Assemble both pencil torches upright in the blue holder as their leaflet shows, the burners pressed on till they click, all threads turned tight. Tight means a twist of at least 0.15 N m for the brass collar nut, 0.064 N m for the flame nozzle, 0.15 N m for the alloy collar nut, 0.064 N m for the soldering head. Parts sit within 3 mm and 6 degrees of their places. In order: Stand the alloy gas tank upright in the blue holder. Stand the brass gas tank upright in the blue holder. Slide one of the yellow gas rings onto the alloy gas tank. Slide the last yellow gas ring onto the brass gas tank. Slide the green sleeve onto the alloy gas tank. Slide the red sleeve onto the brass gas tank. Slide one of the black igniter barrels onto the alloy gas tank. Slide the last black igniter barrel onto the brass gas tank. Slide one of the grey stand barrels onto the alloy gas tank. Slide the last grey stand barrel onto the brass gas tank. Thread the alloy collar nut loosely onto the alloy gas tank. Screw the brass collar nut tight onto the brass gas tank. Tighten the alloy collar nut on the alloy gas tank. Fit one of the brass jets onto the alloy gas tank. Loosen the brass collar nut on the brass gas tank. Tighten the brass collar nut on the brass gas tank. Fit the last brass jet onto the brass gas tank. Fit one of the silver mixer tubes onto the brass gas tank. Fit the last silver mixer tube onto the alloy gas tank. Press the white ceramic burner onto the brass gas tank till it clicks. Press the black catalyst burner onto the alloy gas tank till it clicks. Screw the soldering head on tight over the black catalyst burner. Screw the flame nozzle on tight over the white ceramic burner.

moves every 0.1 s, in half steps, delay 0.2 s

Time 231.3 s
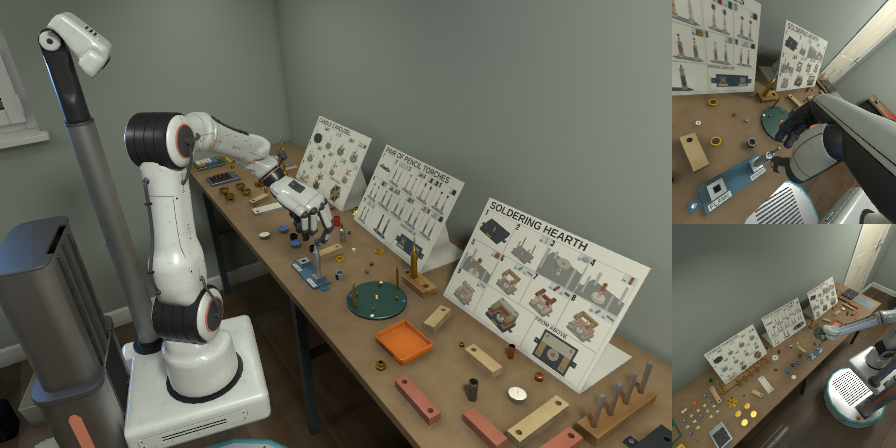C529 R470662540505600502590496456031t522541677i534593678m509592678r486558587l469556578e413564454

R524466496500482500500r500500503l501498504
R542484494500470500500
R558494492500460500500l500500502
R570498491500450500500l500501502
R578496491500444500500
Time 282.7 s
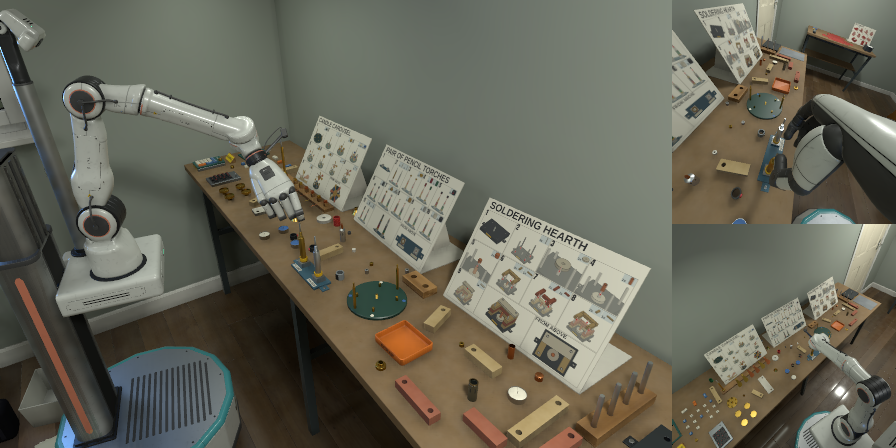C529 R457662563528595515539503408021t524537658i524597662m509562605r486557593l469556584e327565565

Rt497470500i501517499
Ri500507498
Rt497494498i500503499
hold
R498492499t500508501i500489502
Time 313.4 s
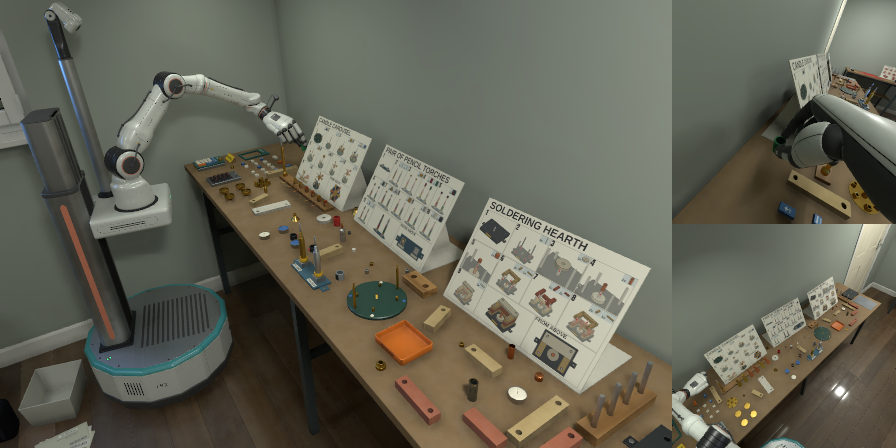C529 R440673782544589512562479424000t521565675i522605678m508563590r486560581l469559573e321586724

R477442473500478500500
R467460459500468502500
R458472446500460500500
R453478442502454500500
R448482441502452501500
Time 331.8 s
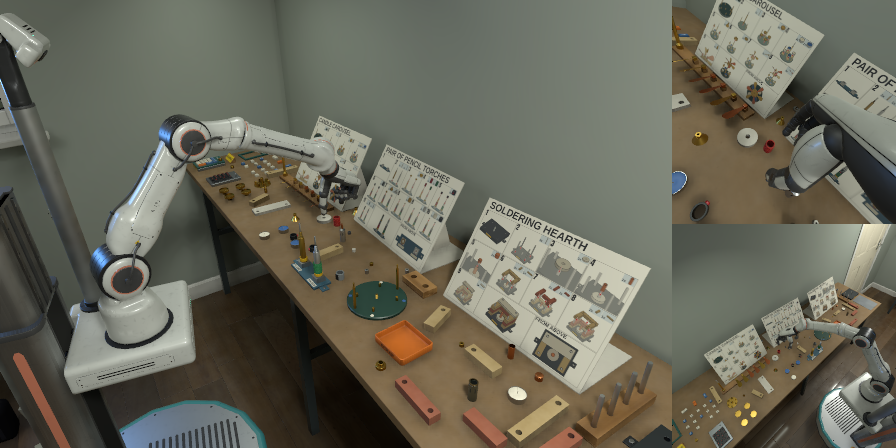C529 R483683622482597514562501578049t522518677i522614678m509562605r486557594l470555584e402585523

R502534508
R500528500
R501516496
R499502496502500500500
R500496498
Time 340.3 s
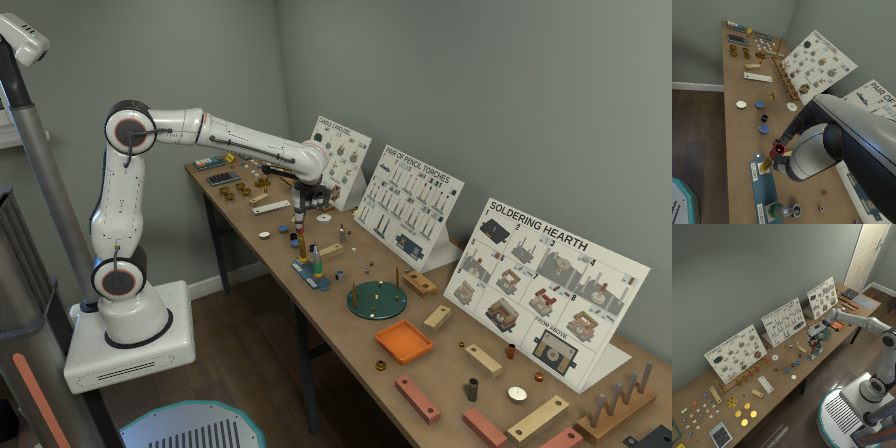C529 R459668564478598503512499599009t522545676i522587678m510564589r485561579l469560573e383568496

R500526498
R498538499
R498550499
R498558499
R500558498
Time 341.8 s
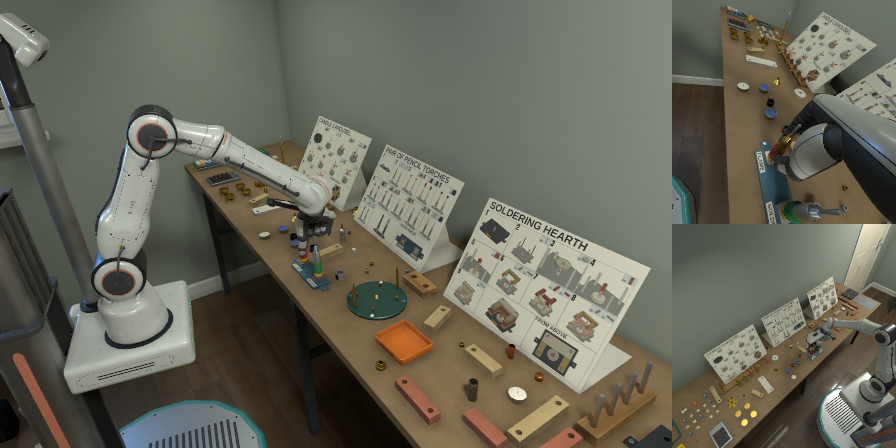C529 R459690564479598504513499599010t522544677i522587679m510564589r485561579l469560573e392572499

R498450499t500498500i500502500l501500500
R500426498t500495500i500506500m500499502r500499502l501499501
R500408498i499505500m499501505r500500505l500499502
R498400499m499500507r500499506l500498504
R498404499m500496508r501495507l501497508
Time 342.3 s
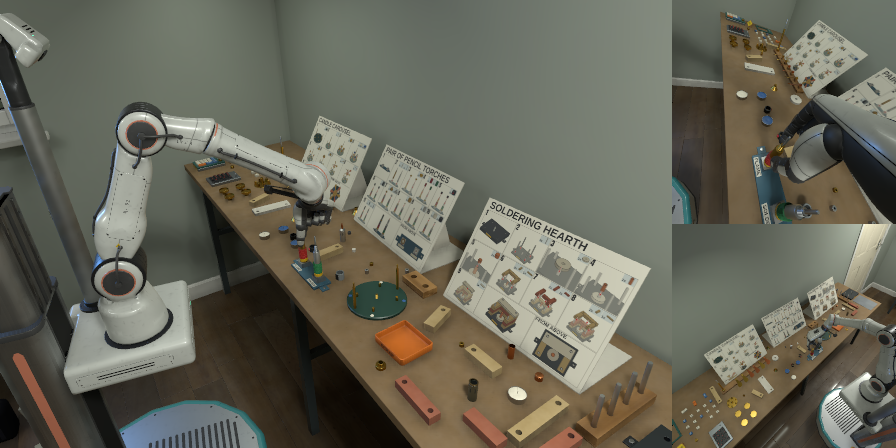C529 R459678564479598504513499599016t522540677i522592678m510563590r485560580l469559574e388570498

R498416500m500498509r501496506
R499434504r500499506l500501504
R503462520500500500500m499502505r500501505l501500502
R509486537499500496500m500500503r500500503l501500502
R515508560499500494500m500500503r500500502l501498503
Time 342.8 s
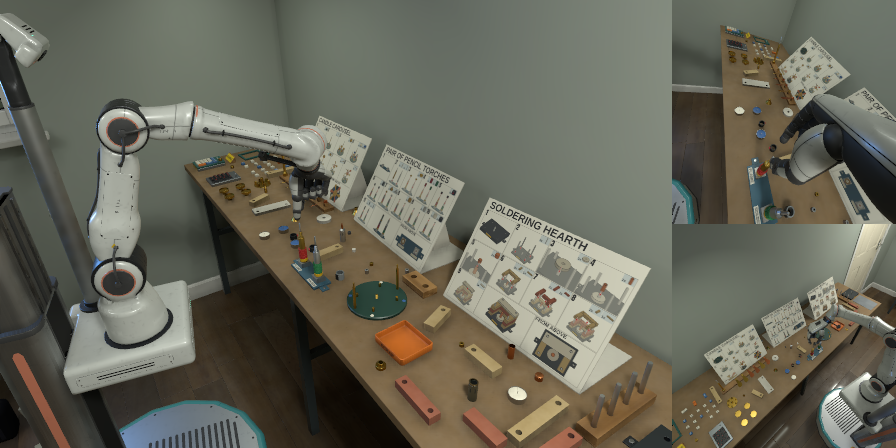C529 R459656565480598504513499599018t522538677i522595679m509562602r486557591l469557582e380567495

R517518578498500490500l500499502
R516534574498500490500
R513548561500500492500
R508564539502500493500l501500500
R503576522
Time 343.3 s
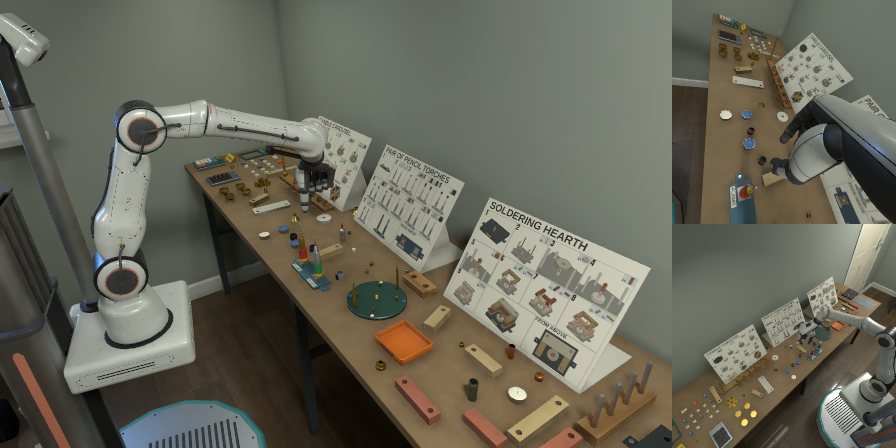C529 R465663584486599500512501599018t522538677i522595679m509562605r486557593l469555585e387570503

R501588506
R500590500
R500586498
R499584496501502498500
R499568496
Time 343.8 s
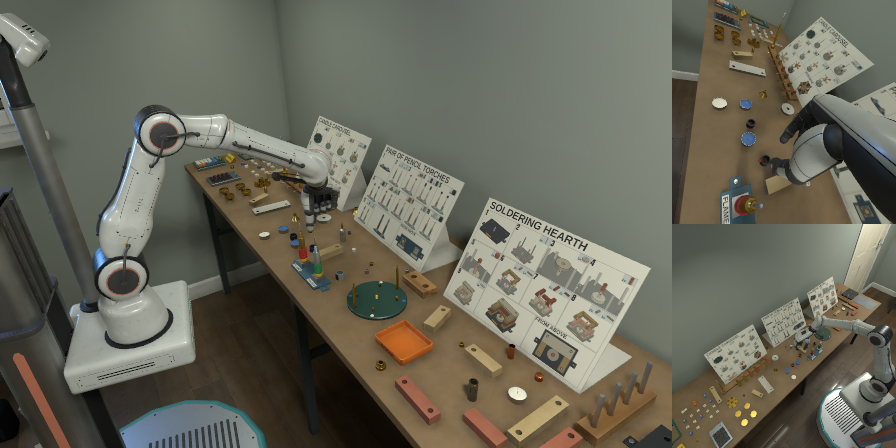C529 R465684587487599501512501599018t522538677i522595679m509562605r486557593l470555585e393574507

R497546497
R497522497
hold
hold
hold
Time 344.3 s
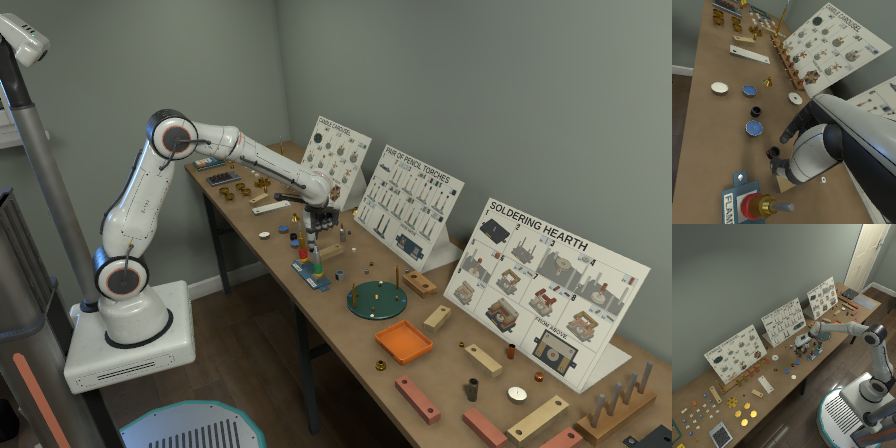C529 R465697587488599502513500599018t522538677i522595679m509562605r486557593l470555585e398577510

hold
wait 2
R496510501
R495522503
R497526503
R498520500
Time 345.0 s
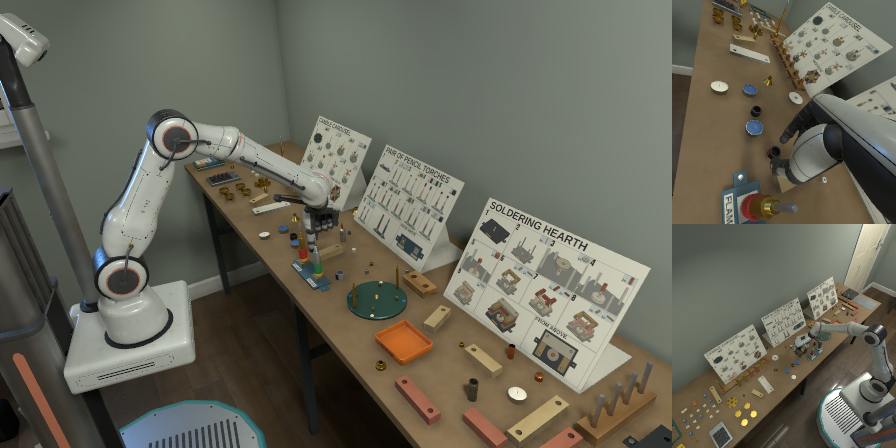C529 R465699587488599502513500599018t522538677i522595679m509562605r486557593l470555585e398577510

R498512499
hold
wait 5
Rt499505500i500493499
hold
Ri500494500
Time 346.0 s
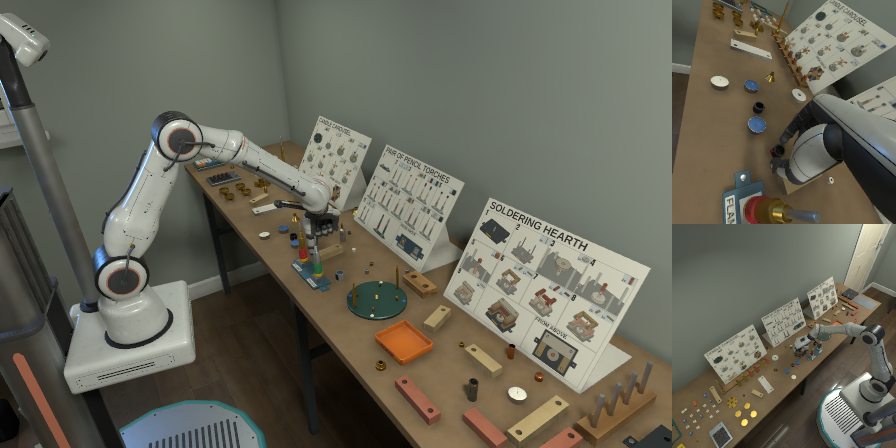C529 R465703588488599502513500599018t522538677i522594679m509562605r486557593l470555585e400579512

Rt500504500i500496500
Rt500504500i500496500
Rt501500500i500499500
Rt501503499i501495499m500500499r500500499l500500499
R500498498t501507498i502492498m500499495r500500496l501500496
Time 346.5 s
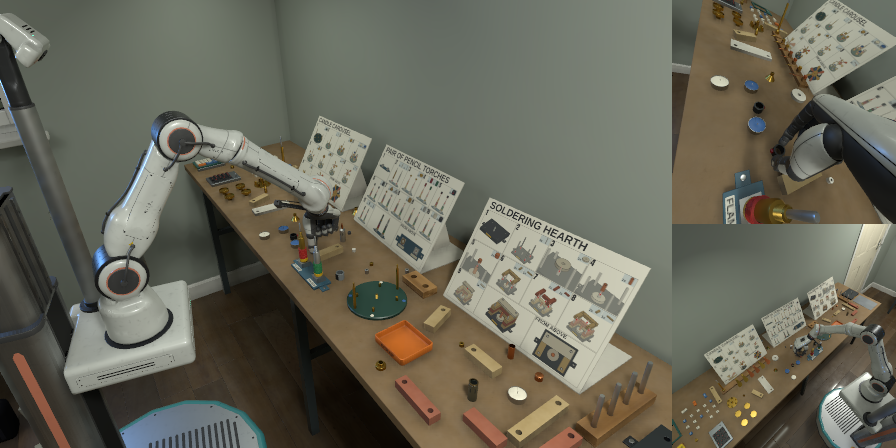C529 R465703588488599502513500599009t521544677i522587679m509562605r486557593l470555585e400579512

R500490498i501492498
R500474498t500508498i501492498m500500495r500500496l501501496
R500450498m500500495r500500496l501501496
R498428499r500500496
R499408496m500500496r500501496l500501497
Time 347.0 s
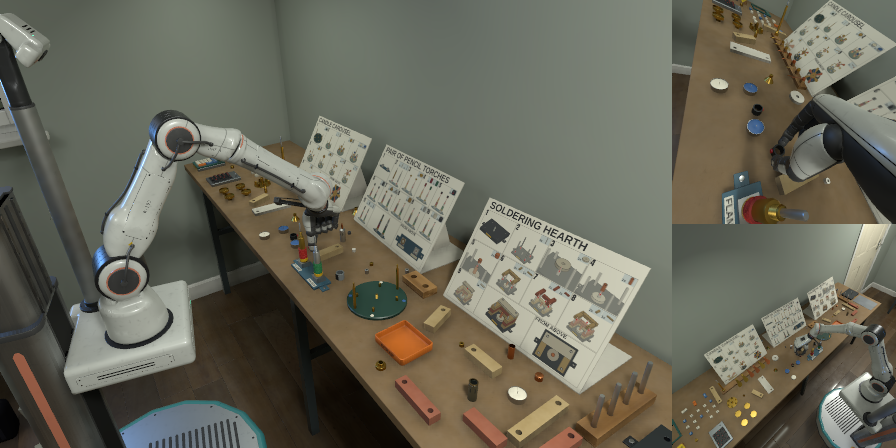C529 R465697588488599502513500599008t521544677i522586678m509562599r486557588l470556579e398577510

R499396494500498500500m500500496r500501496l500501497
R501394485
R504404472498494500500m500500496r499501496l500501497
R505416453499492502500
R508430432499488502500m500501497r499501497l500501498
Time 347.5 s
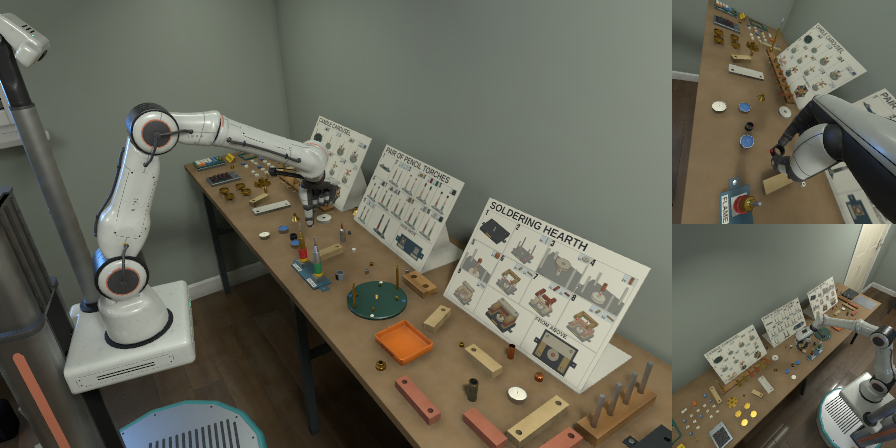C529 R465674586489599502512499599008t521544676i522586678m509562594r487558583l470557575e390572506

R510446415499484502500t501508498m500502498r500502498l500501498
R513460402499482502500
R516468395499482502500
R515472393499482502500
R513474402497482503500
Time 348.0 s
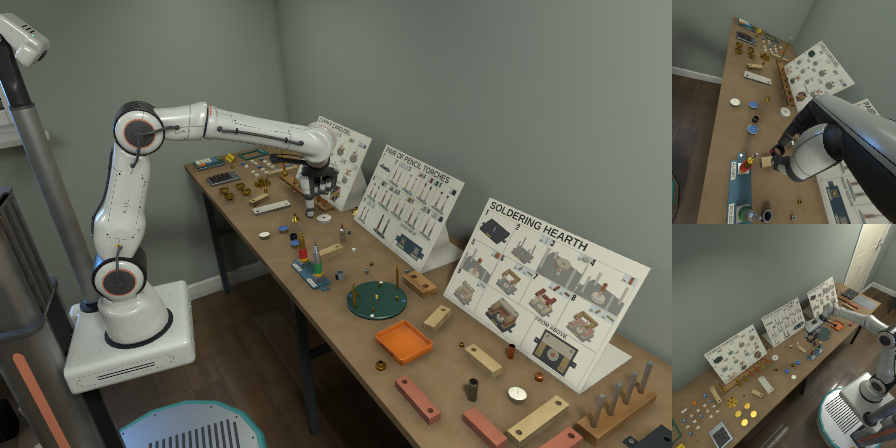C529 R468658565489599501499499600009t521544676i522586678m510564590r486560579l469559572e386569498

R511480419497486503500
R509494442497490503500
R504512464497492503500
R501526479
R500534490
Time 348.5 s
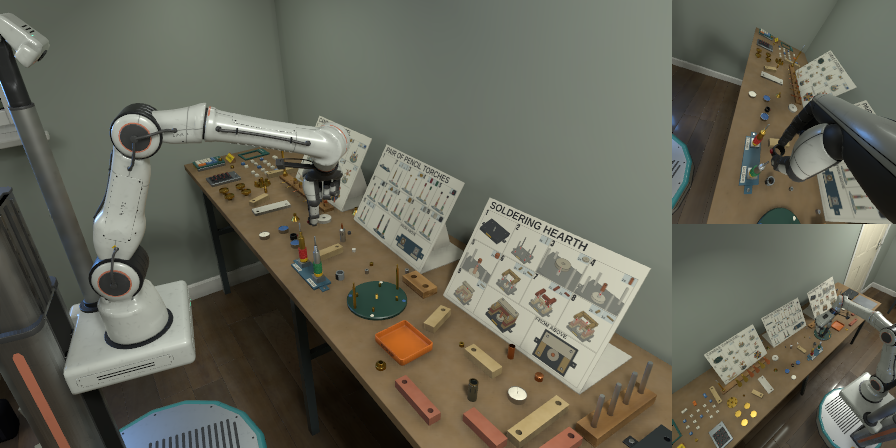C529 R471654544489599500486499599009t521544676i522586678m510564590r486560579l469559572e389570493

R499528496
hold
hold
hold
hold
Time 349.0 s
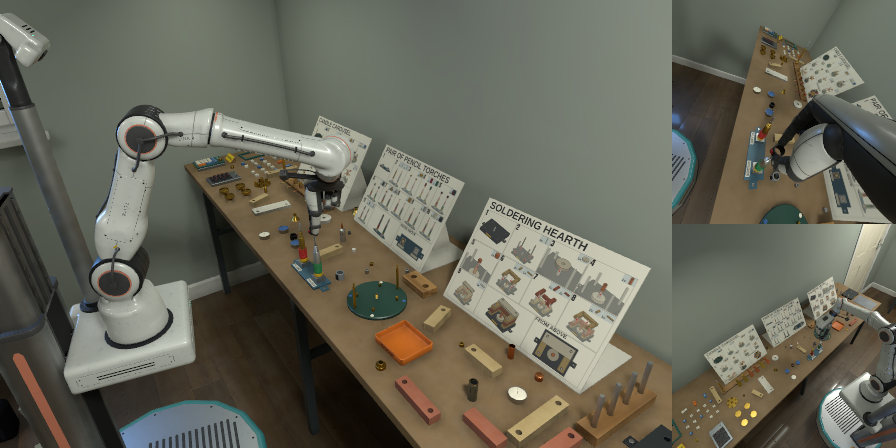C529 R471660542488599499485500599009t521544676i522586678m510564590r486560579l469559572e391570493

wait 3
R500516500
R500534502500502500500
R500548500
R500554498
R500548498
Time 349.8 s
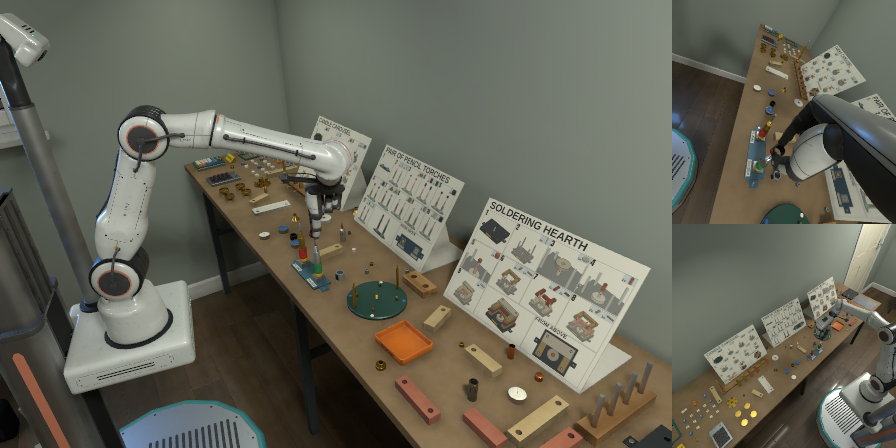C529 R472665543488599498486500599009t521544676i522586678m510564590r486560579l469559572e392571494

R498536499
R498526499
R498524499
R498532499
R498540499
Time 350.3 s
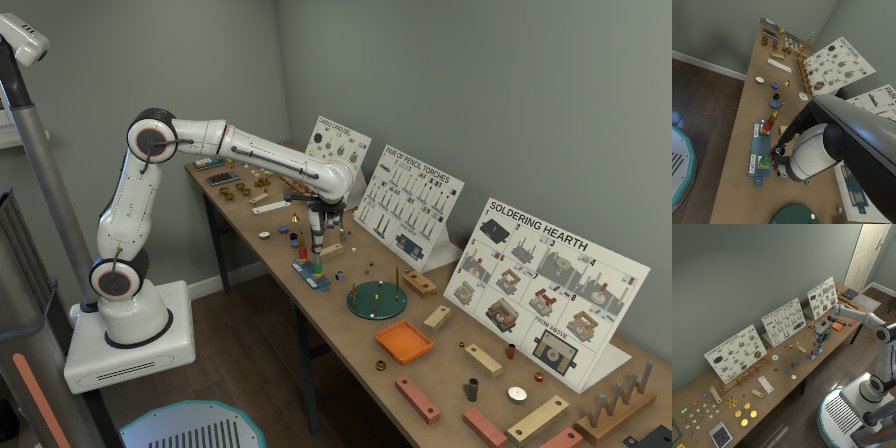C529 R472676543487599498486500599009t521544676i522586678m510564590r486560579l469559572e396573494

R498536499
R498524500
R498512499
hold
hold
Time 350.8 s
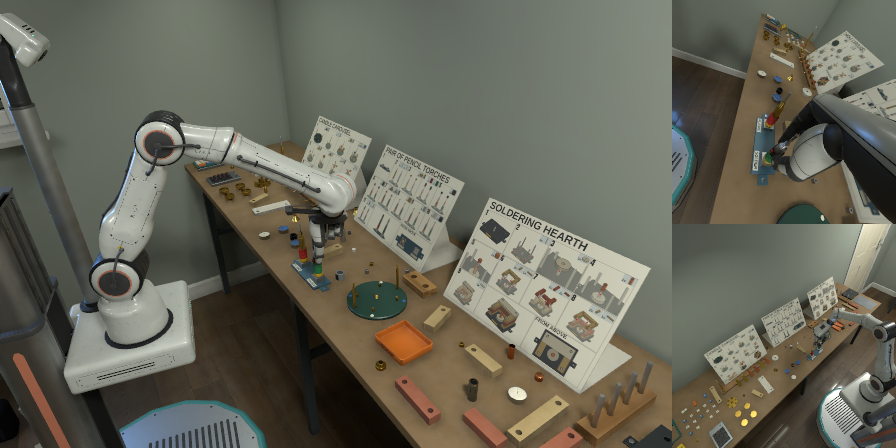C529 R471685543487599498486500599009t521544676i522586678m510564590r486560579l469559572e399574495

hold
Rt500504499i500496499
R500498498t499500500i500499500
Rt500499500i500501500
R498494499t500498500i500502500
R498476499i500502500
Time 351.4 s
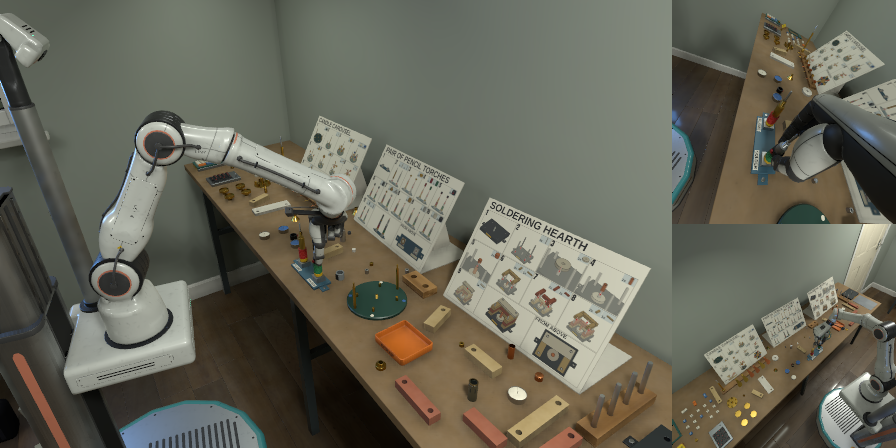C529 R472685543488599499486500599011t521543677i522587679m510564590r486560579l469559572e399574495

R498452499t500497500i499503500
R498428499t500495500i499507500m500500503r500500504l501498505
R498410500t500497500m500496506r500498505l500498504
R498400500m499498510r500497511l501497508
R498400499m499500505r500498508l500499505
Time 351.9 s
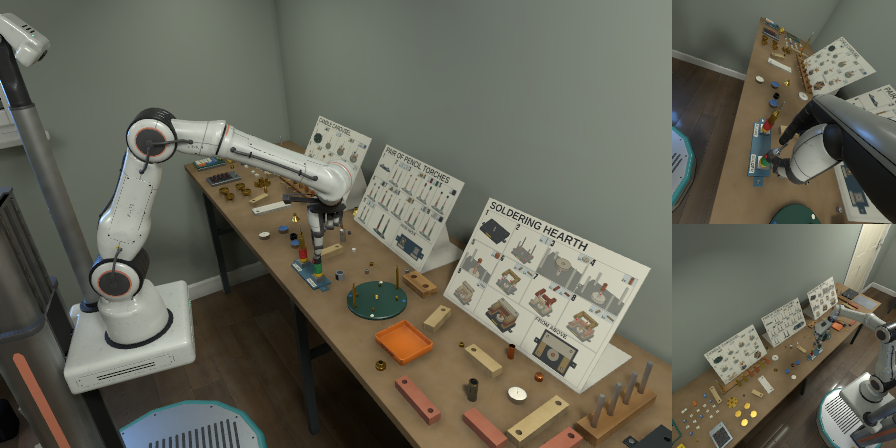C529 R471671543488599499486500599019t521538677i521593679m510563593r486559583l469557575e393572494

R496410501m500500503
R496426507500498502500i500499499m500500503r500500503l501500502
R491454521500492500500m500500503r500500503l501500502
R484480537498484500500m500500503l501500502
R477506557499476502500m500500503l500500503
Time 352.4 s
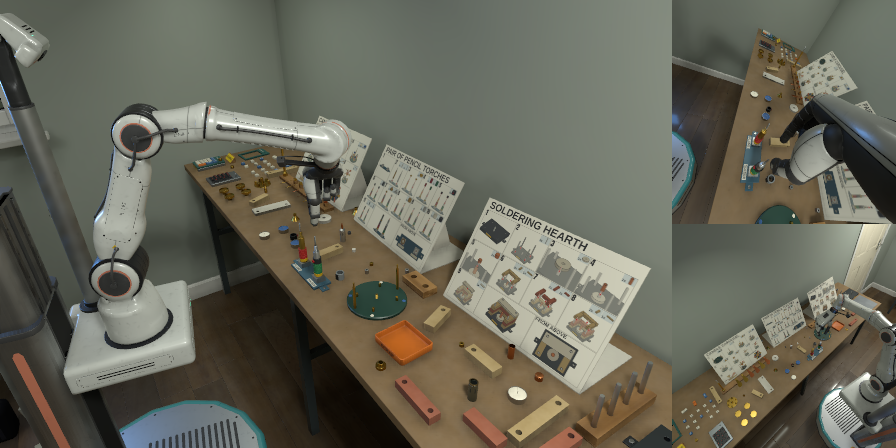C529 R471649545489599499484499599018t521538677i522595678m509561600r486557592l470556582e388569494

R473522575500470502500m500500503
R466532589500464500500m500501503
R462536596500460500500
R459538603500460502500m499501502
R461536602502460500500
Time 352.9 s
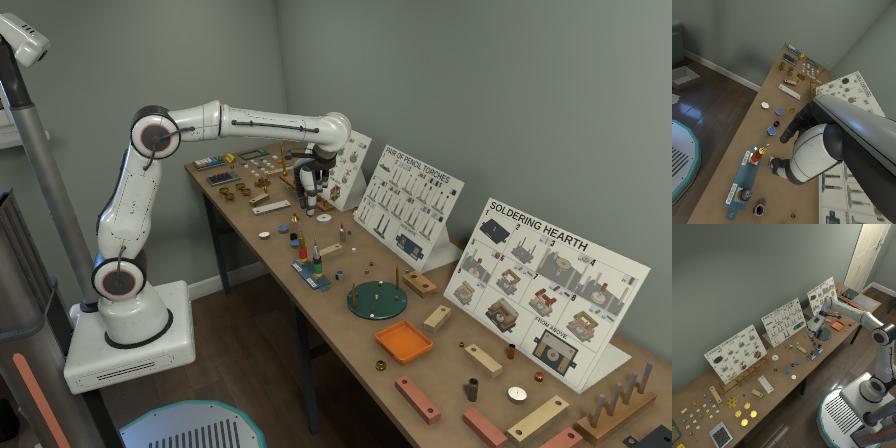C529 R464654563489599494458501591018t521538677i522595678m509561604r486557593l469556584e393572500

R459536601502458500500
R459536601502458500500
R463536600502460500500
R463536593502462501500
R468542578502468501500
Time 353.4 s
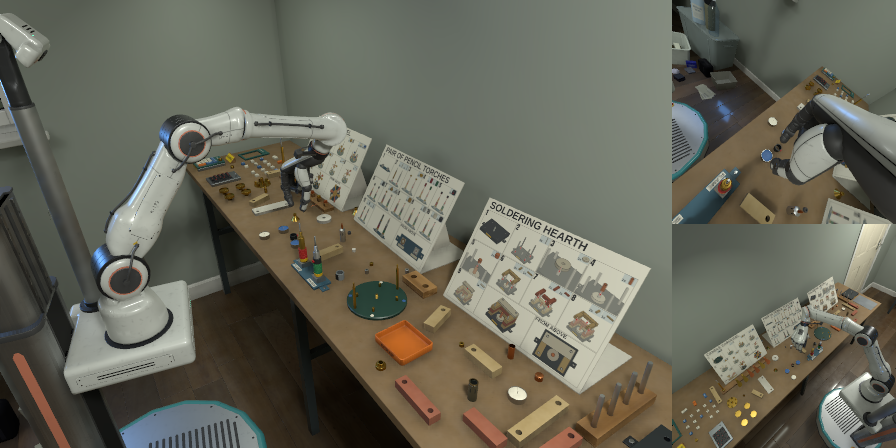C529 R453666594493599490424501564019t521538677i522595678m508562605r486557593l469556584e404586522

R474550562502474500500
R483560541502484500500
R490574525502490500500
R496580509
R500580500
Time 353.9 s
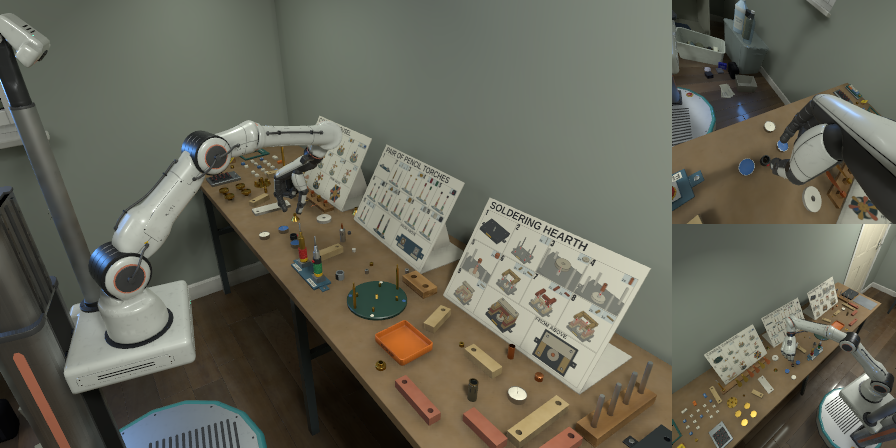C529 R447680610494599488412501547019t521538677i522595678m508562605r486557594l469556584e408598535

R501562496i500499500
R501542496
R499518496i501500500
R499504496
hold
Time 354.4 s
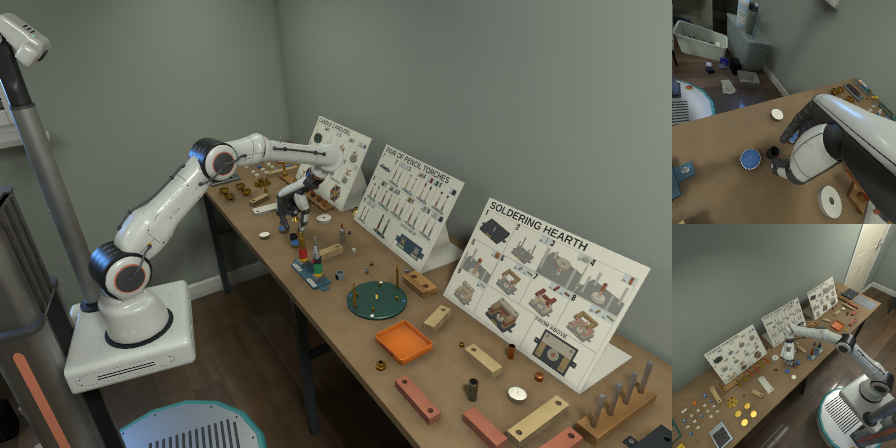C529 R447697611495599488411500546019t521538677i522595678m508562605r486557594l469556584e410604539

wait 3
Ri499499500
hold
hold
R493510498
R489522497
R491524496
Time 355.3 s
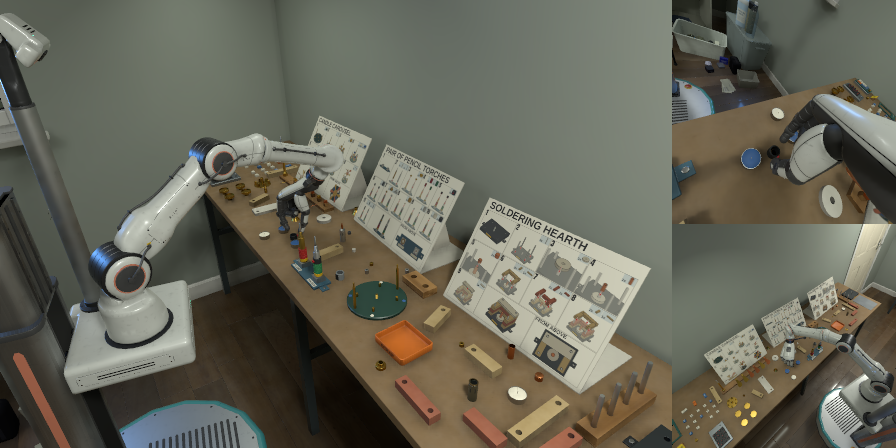C529 R447697610495599489411500546019t521538677i522595678m508562605r486557594l469556584e410604538

R498518499
R498510499
hold
R499498496
hold
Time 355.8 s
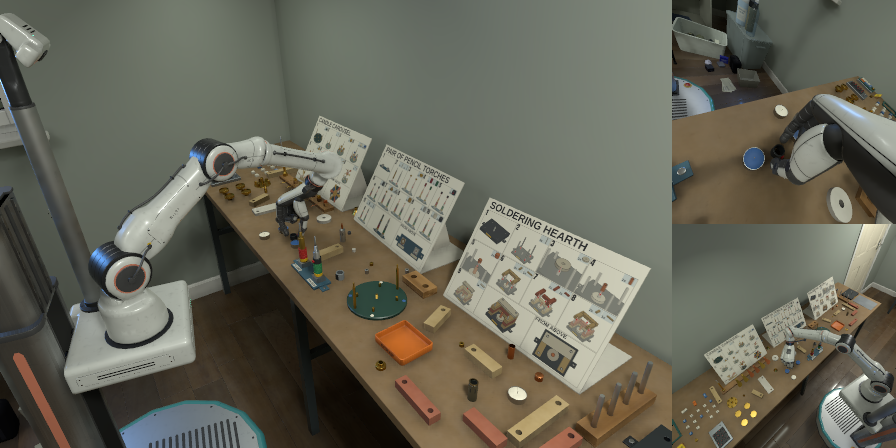C529 R445703610495599489411500546019t521538677i522595678m508562605r486557594l469556584e410605539

hold
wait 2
Rt500505500i500496500
hold
Rt500505500i500496500m499500500
Rt500504500i500495500
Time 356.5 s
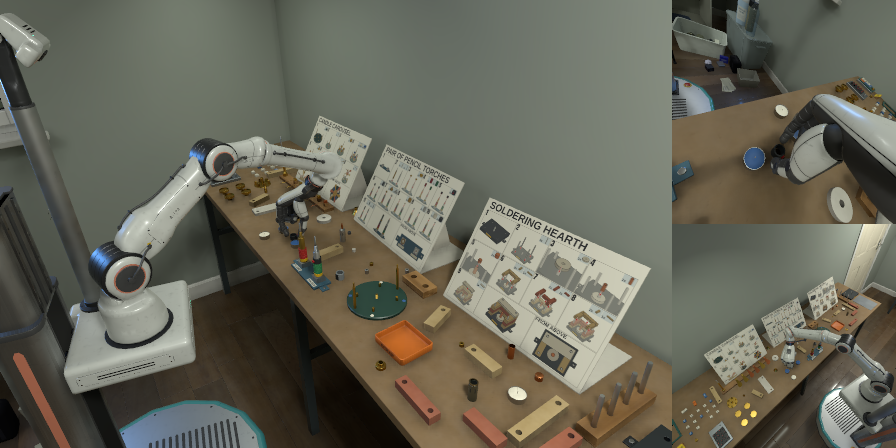C529 R446703610495599489411500546014t521542677i522592678m508562605r486557594l469556584e410604539

Rt500504500
Rt500504500i501495500
Rt500501499i500498499
Rt501504498i501495498m500500498r500500498l501500498
Rt501506498i500493498m501500495r500500496l501501496
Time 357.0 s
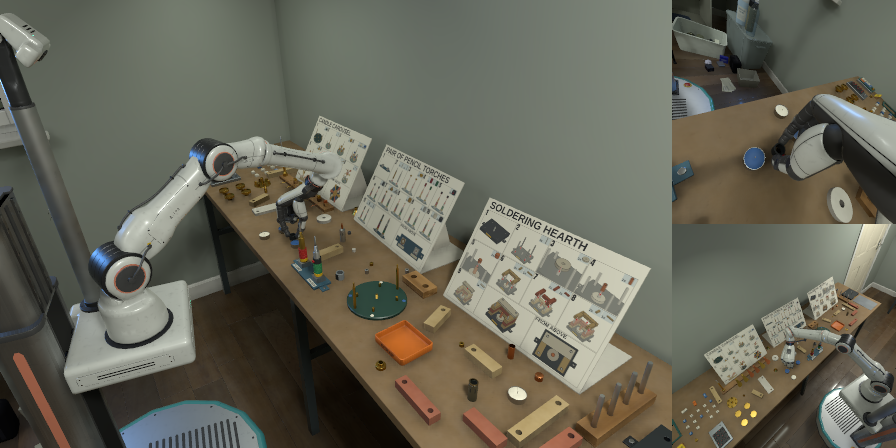C529 R446703610495599489411500546009t521545677i523589679m508562605r486557594l469556584e410604539

Ri500494499
R498490499i499495499m501500495r500500496l501501496
R498472499m501500496r500500496l500501497
R500450498i500494498m500500496r500500496l500501497
R501428496500504502500m500500496r499501496l500501497
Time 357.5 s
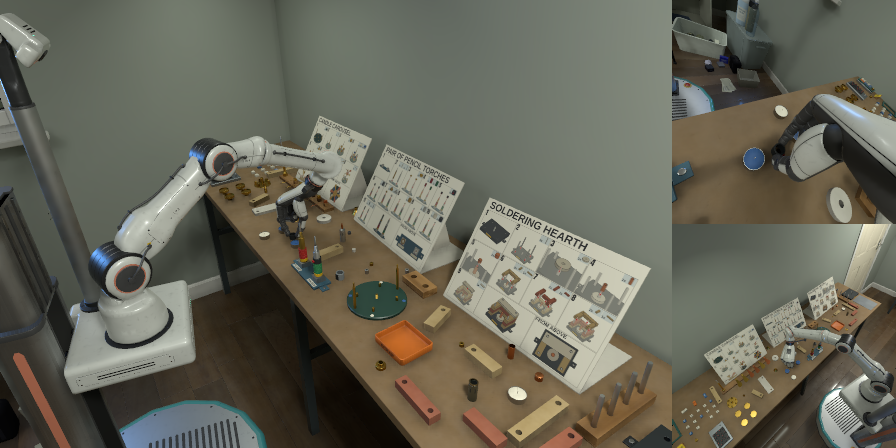C529 R445702610495599489411500546008t521546676i522587678m509562599r486557589l470557580e410604539

R502426489500514502500t501507498m500500496r499501496l500501497
R503440481500528500500m500500496r500501496l500501497
R505460472500544500500m500500496r500501496l500501497
R510468465500560500500t500506499m500501496l500501497
R509470463500566500500r499502498
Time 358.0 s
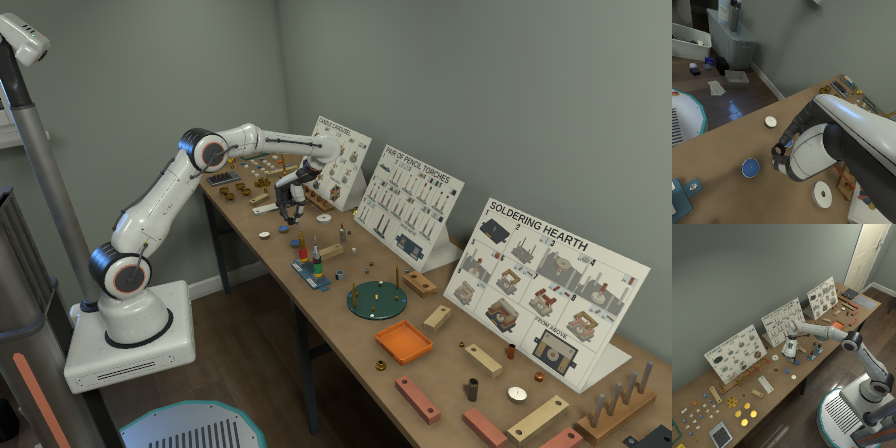C529 R446685607493599490423500563008t521546676i522588678m509562593r486558582l469559574e405592530

R510470458502570500500
R510470458502572500500
R508470459502572500500m500501499r500502499
R508472459501570498500
R508472459501570498500
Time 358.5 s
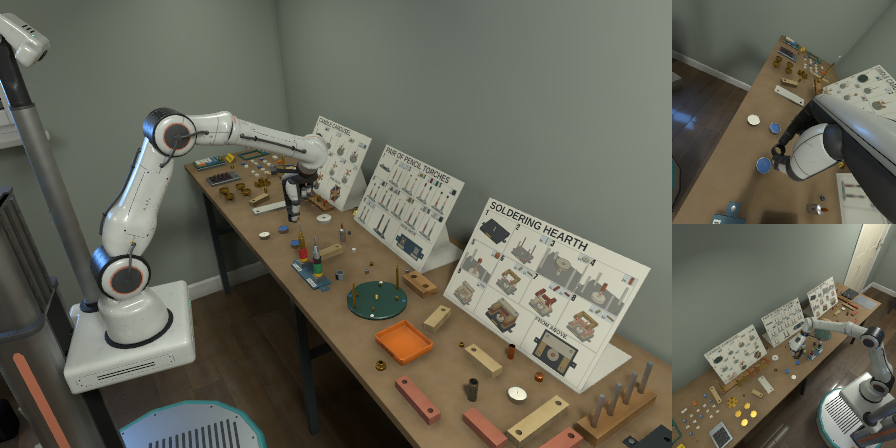C529 R449678598487599496472500596009t521546676i522587678m509563590r485560580l469560572e395578516

R509472461501566498500
R507474463501560498500
R506476468500554498500
R505478472500548498500
R504482476500542498500
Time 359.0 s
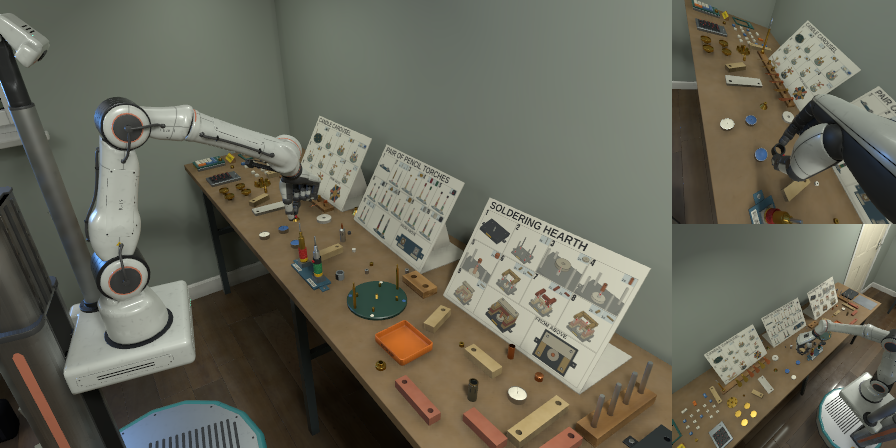C529 R451671588488599505538500593009t521546676i522587678m510564589r486561579l469560572e373566499

R503484477500540498500
R503484479500536498500
R502486481498532499500
R502488483498530499500
R502488485498528499500
